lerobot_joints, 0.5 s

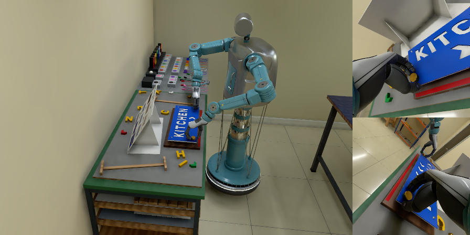R joints 84 14 -109 101 59 -35 24, 377 83 897, 0 2 -100, 23 97 2, 40, tips 15 19 124, 23 75 125, 6 74 125. L joints 59 85 -83 105 45 -32 52, 448 466 897, 3 1 -100, -100 -9 -3, 35, tips 15 -22 124, 24 -72 125, 6 -71 125. Torso joints 352. Base. Camera 686 1811 1820, -8 -86 -50, -100 8 2
{"right_j1.pos": 84.2, "right_j2.pos": 14.3, "right_j3.pos": -108.6, "right_j4.pos": 101.2, "right_j5.pos": 59.1, "right_j6.pos": -35.2, "right_j7.pos": 24.1, "right_grip.pos": 42, "right_thumb_x.pos": 14.8, "right_thumb_y.pos": 19.4, "right_thumb_z.pos": 123.9, "right_index_x.pos": 23.4, "right_index_y.pos": 74.7, "right_index_z.pos": 125.5, "right_middle_x.pos": 6.2, "right_middle_y.pos": 74.2, "right_middle_z.pos": 125.3, "left_j1.pos": 59.2, "left_j2.pos": 84.8, "left_j3.pos": -83.0, "left_j4.pos": 104.9, "left_j5.pos": 45.1, "left_j6.pos": -32.4, "left_j7.pos": 51.7, "left_grip.pos": 36, "left_thumb_x.pos": 15.3, "left_thumb_y.pos": -21.7, "left_thumb_z.pos": 124.3, "left_index_x.pos": 24.2, "left_index_y.pos": -71.5, "left_index_z.pos": 125.1, "left_middle_x.pos": 5.8, "left_middle_y.pos": -71.5, "left_middle_z.pos": 124.7, "t1.pos": 351.5, "forward.pos": 0.0, "left.pos": 0.0, "turn_left.pos": 0.0}

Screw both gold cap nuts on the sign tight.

{"right_j1.pos": 79.4, "right_j2.pos": 10.8, "right_j3.pos": -99.8, "right_j4.pos": 84.8, "right_j5.pos": 102.6, "right_j6.pos": -45.9, "right_j7.pos": -46.4, "right_grip.pos": 42, "right_thumb_x.pos": 15.0, "right_thumb_y.pos": 19.5, "right_thumb_z.pos": 123.9, "right_index_x.pos": 23.4, "right_index_y.pos": 74.9, "right_index_z.pos": 125.4, "right_middle_x.pos": 5.7, "right_middle_y.pos": 74.6, "right_middle_z.pos": 124.8, "left_j1.pos": 58.9, "left_j2.pos": 79.0, "left_j3.pos": -81.1, "left_j4.pos": 109.9, "left_j5.pos": 30.6, "left_j6.pos": -60.1, "left_j7.pos": 89.8, "left_grip.pos": 37, "left_thumb_x.pos": 15.5, "left_thumb_y.pos": -21.6, "left_thumb_z.pos": 123.6, "left_index_x.pos": 24.2, "left_index_y.pos": -71.6, "left_index_z.pos": 125.1, "left_middle_x.pos": 5.8, "left_middle_y.pos": -71.4, "left_middle_z.pos": 124.7, "t1.pos": 351.3, "forward.pos": 0.0, "left.pos": 0.0, "turn_left.pos": 0.0}
